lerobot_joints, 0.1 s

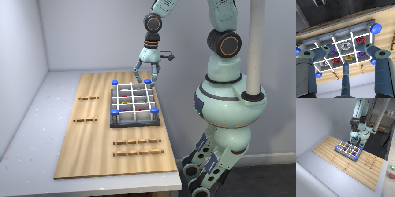R joints -5 3 137 7 30 -46, 321 43 157, 7 7 -99, 71 70 10, 62, tips 0 -39 146, 34 20 147, -32 19 146. Torso joints 300. Base. Camera 453 1255 685, -9 -89 -45, -99 11 0
{"j1.pos": -4.6, "j2.pos": 2.9, "j3.pos": 137.0, "j4.pos": 6.6, "j5.pos": 29.8, "j6.pos": -45.7, "grip.pos": 44, "thumb_x.pos": 0.0, "thumb_y.pos": -39.4, "thumb_z.pos": 146.5, "index_x.pos": 34.3, "index_y.pos": 19.7, "index_z.pos": 146.7, "middle_x.pos": -32.5, "middle_y.pos": 19.3, "middle_z.pos": 146.2, "t1.pos": 300.3, "forward.pos": 0.0, "left.pos": 0.0, "turn_left.pos": 0.0}

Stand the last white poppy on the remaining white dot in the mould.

{"j1.pos": -7.2, "j2.pos": -0.8, "j3.pos": 137.3, "j4.pos": 0.2, "j5.pos": 36.6, "j6.pos": -37.3, "grip.pos": 42, "thumb_x.pos": 0.0, "thumb_y.pos": -38.8, "thumb_z.pos": 146.4, "index_x.pos": 33.6, "index_y.pos": 19.1, "index_z.pos": 146.7, "middle_x.pos": -32.6, "middle_y.pos": 19.4, "middle_z.pos": 146.1, "t1.pos": 300.2, "forward.pos": 0.0, "left.pos": 0.2, "turn_left.pos": 0.0}
